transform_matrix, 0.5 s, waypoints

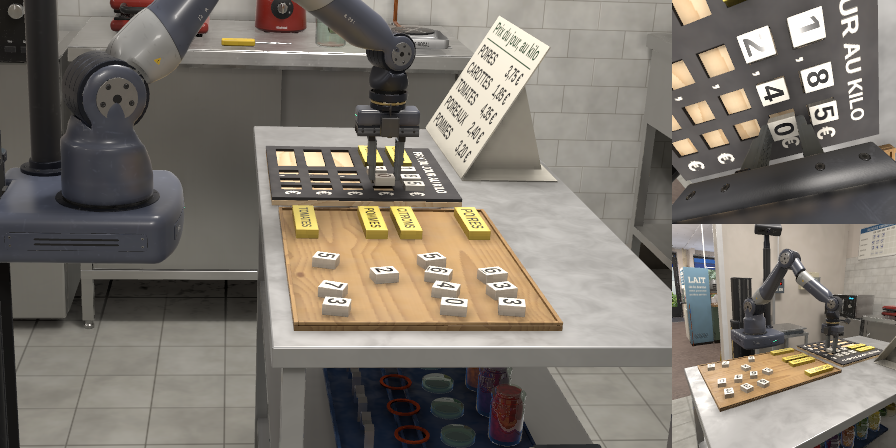R 534 210 47, 0 0 -100, 100 1 0, 35. Base. Camera 267 -1739 594, 9 95 -31, 100 -8 4
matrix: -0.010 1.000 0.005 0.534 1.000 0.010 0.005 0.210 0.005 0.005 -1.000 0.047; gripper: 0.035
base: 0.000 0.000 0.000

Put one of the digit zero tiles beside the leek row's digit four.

matrix: -0.010 1.000 0.005 0.533 1.000 0.010 0.005 0.211 0.005 0.005 -1.000 0.038; gripper: 0.026
base: 0.000 0.000 0.001
